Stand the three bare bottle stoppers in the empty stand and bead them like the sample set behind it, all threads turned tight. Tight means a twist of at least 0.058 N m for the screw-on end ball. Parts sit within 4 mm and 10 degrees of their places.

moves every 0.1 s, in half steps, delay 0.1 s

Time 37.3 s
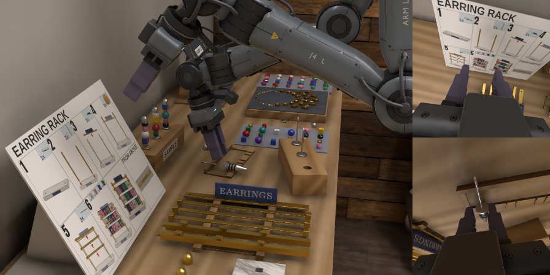C521 R508652616532594488536500593024e573565610 L467579515444582512520499598040e577571489

R496534501
R500520502
hold
hold
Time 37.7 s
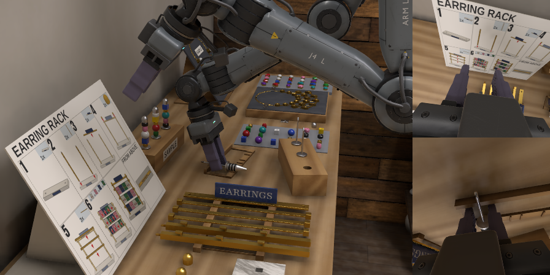C521 R508659616532594488536500593024e568563610 L467578515444582512520499598040e577571489

R500500500500500500476
hold
hold
hold
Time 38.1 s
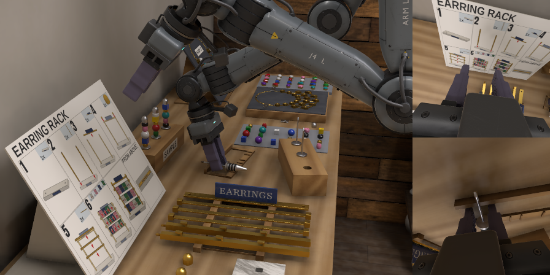C521 R508659616532594488536500593020e568563610 L467579515444582512520499598040e577571489

hold
hold
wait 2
R500476500
R502452500502498502500
